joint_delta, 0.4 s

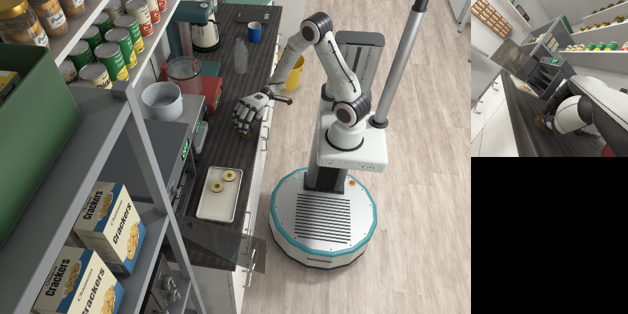R joints 126 34 125 -67 -103 53, 71 -450 928, 62 -34 -71, 61 -35 71, 1, tips 22 56 176, 29 79 178, 6 79 178, -18 79 173, -39 82 155. Torso joints 526. Camera 1243 -240 2177, -62 -14 -77, -17 98 -4

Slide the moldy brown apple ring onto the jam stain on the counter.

R555530440465463543512t497488502r500501500
